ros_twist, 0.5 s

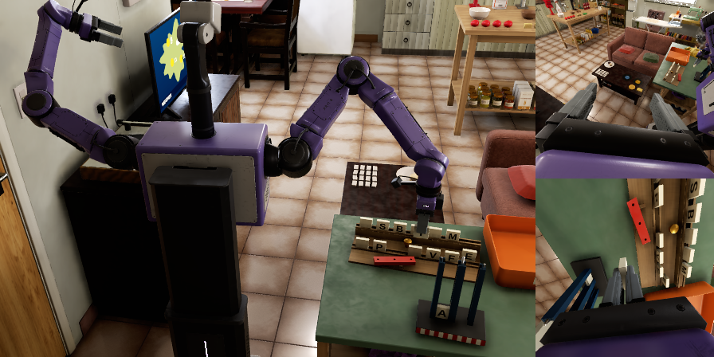R 76 -617 212, 1 0 -100, 98 -17 1, 10. L 480 378 652, 36 -82 -43, -93 -34 -13, 94. Base. Camera -1214 -348 1148, 85 12 -52, 12 -99 -3

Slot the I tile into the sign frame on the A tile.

right_twist: {linear: {x: -0.177, y: -0.058, z: 0.131}, angular: {x: 0.00, y: 0.00, z: 0.00}}
right_gripper: {position: 0.000}
left_twist: {linear: {x: 0.000, y: 0.000, z: 0.000}, angular: {x: 0.00, y: 0.00, z: 0.00}}
left_gripper: {position: 0.094}
cmd_vel: {linear: {x: 0.000, y: 0.000}, angular: {z: 0.000}}
